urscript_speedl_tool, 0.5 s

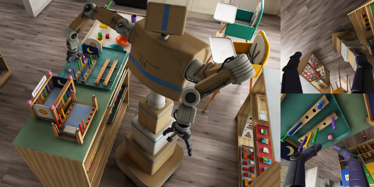R -470 1254 1394, -19 95 24, -79 0 -61, 26, tips 0 -22 146, 0 21 147. L 205 984 548, 0 100 0, -72 0 69, 126, tips 0 75 146, 0 -74 147. Base. Camera 1439, 3 76 65, 100 -4 0

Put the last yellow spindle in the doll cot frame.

speedl(in_tool([-0.089, -0.141, 0.078, 0.19, -0.06, 0.55]), a=5) # right
rq_move(203) # right
set_thumb([0.000, 0.000, 0.000]) # right
set_index([0.000, 0.000, 0.000]) # right
speedl(in_tool([0.000, 0.001, 0.000, 0.00, 0.00, 0.00]), a=5) # left
rq_move(0) # left
set_thumb([0.000, 0.000, 0.000]) # left
set_index([0.000, 0.000, 0.000]) # left
set_base([0.000, 0.000, 0.000])
